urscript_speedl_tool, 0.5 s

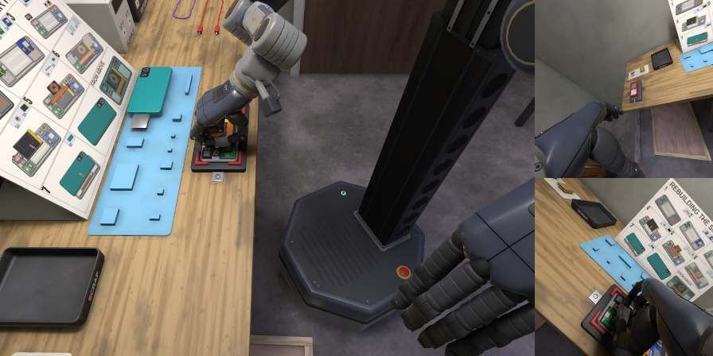R -95 535 480, 0 100 2, -99 0 -14, 12, tips 17 27 106, 18 66 108, 6 44 67, -10 42 59, -21 40 54. L 167 304 117, 0 100 0, 89 0 45, 96, tips 15 12 123, 21 -106 124, 4 -106 125, -13 -107 122, -28 -104 102. Base. Camera 1420, -1 81 59, 100 1 0

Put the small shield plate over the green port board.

speedl(in_tool([0.020, -0.019, 0.017, 0.00, 0.00, 0.25]), a=5) # right
rq_move(232) # right
set_thumb([0.000, 0.000, 0.000]) # right
set_index([0.000, 0.000, 0.000]) # right
set_middle([0.000, 0.000, 0.000]) # right
set_ring([0.000, 0.000, 0.000]) # right
set_little([0.000, 0.000, 0.000]) # right
speedl(in_tool([0.000, 0.000, 0.000, 0.00, 0.00, 0.00]), a=5) # left
rq_move(0) # left
set_thumb([0.000, 0.000, 0.000]) # left
set_index([0.000, 0.000, 0.000]) # left
set_middle([0.000, 0.000, 0.000]) # left
set_ring([0.000, 0.000, 0.000]) # left
set_little([0.000, 0.000, 0.000]) # left
set_base([0.000, 0.000, 0.000])
